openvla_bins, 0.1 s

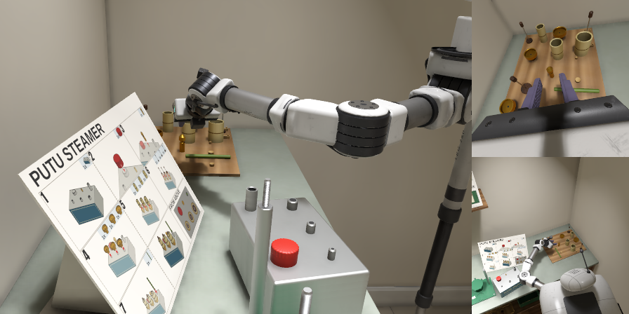R -126 -96 1167, -28 24 93, 95 -7 30, 35. Camera 473, 6 -93 -37

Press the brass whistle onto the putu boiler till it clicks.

124 129 139 130 126 128 81
